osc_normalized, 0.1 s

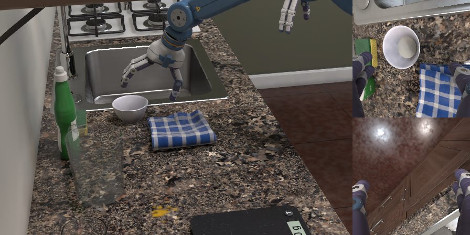R 660 -225 135, 0 0 -100, 0 100 0, 126, tips 0 -75 146, 12 74 147, -12 74 147. L 781 361 101, 45 10 -89, -67 -62 -41, 117, tips 0 68 145, 12 -67 146, -12 -66 146. Camera -115 1414 733, 54 -70 -46, -80 -60 -3

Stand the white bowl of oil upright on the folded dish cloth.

[0.000, 0.000, 0.000, 0.000, 0.000, 0.000, -1.00, 0.000, 0.000, 0.000, 0.000, 0.000, 0.000, 0.000, 0.000, 0.000, 0.015, 0.006, -0.005, -0.055, -0.033, 0.093, -0.85, 0.000, 0.000, 0.000, 0.000, 0.000, 0.000, 0.000, 0.000, 0.000]
